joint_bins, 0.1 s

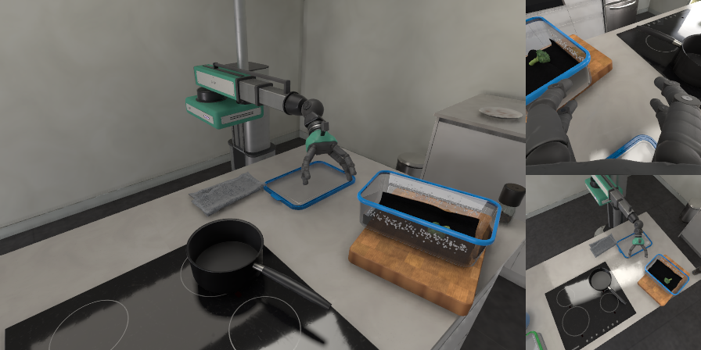R joints -90 106 138 -37 -43 137, 152 903 1048, 42 73 -54, 87 -50 0, 118, tips 19 -67 147, 18 67 147, -18 67 147, -18 -67 147. Torso joints 852. Camera 752 1405 1495, -51 -70 -50, -80 60 -3

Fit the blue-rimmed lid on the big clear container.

132 126 125 144 117 116 239 128 128 128 128 128 128 128 128 128 128 128 128 128
